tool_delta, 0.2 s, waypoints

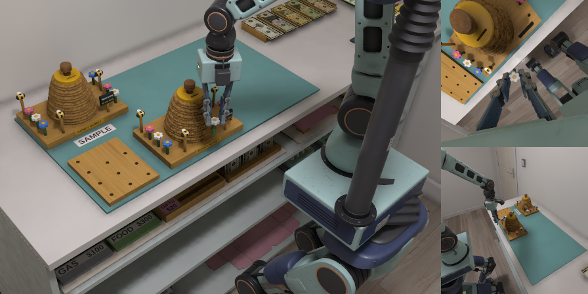R 31 866 1076, -1 100 -1, 98 1 22, 22. Base. Camera 1021, 3 67 74, 100 -5 0

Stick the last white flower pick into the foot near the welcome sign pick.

R535538490499500500490 B500500500
